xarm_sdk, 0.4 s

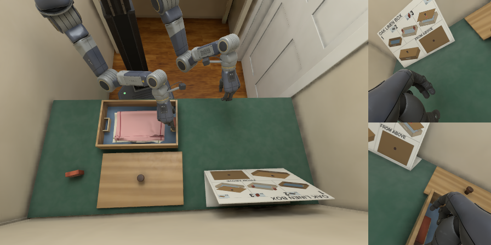R 539 108 893, 8 24 -97, 96 -29 1, 52, tips 15 1 124, 15 92 126, 6 44 69, -10 41 61, -22 40 55. L 508 370 972, 0 0 -100, -100 0 0, 30, tips 15 -24 124, 24 -69 126, 6 -69 125, -10 -40 66, -21 -39 59. Base. Camera 831 24 1735, -30 15 -94, 32 95 5
right.set_servo_cartesian([539.4, 107.6, 892.6, 179.6, -14.9, 73.1])
right.set_gripper_position(461)
right.move_thumb(15.2, 1.2, 124.4)
right.move_index(15.1, 92.4, 125.6)
right.move_middle(6.3, 44.1, 68.9)
right.move_ring(-9.9, 41.0, 61.4)
right.move_little(-21.6, 39.8, 55.4)
left.set_servo_cartesian([507.8, 370.4, 972.3, -179.9, -0.1, -89.9])
left.set_gripper_position(268)
left.move_thumb(15.0, -24.0, 124.4)
left.move_index(23.7, -69.3, 125.8)
left.move_middle(6.2, -69.4, 125.5)
left.move_ring(-9.6, -40.1, 65.9)
left.move_little(-21.5, -39.1, 59.5)
base.move(0.0, 0.0, 0.0)

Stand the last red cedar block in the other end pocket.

right.set_servo_cartesian([530.2, 107.8, 938.7, 179.8, -7.9, 73.0])
right.set_gripper_position(463)
right.move_thumb(15.1, 0.6, 124.4)
right.move_index(15.1, 92.7, 125.5)
right.move_middle(6.3, 43.4, 73.9)
right.move_ring(-9.9, 41.7, 64.1)
right.move_little(-21.7, 40.0, 57.1)
left.set_servo_cartesian([507.8, 370.5, 972.4, -179.9, -0.1, -89.9])
left.set_gripper_position(271)
left.move_thumb(15.3, -24.0, 124.0)
left.move_index(23.6, -69.6, 126.2)
left.move_middle(5.9, -69.3, 125.2)
left.move_ring(-9.7, -40.5, 65.6)
left.move_little(-21.0, -39.1, 59.2)
base.move(0.0, 0.2, 0.0)
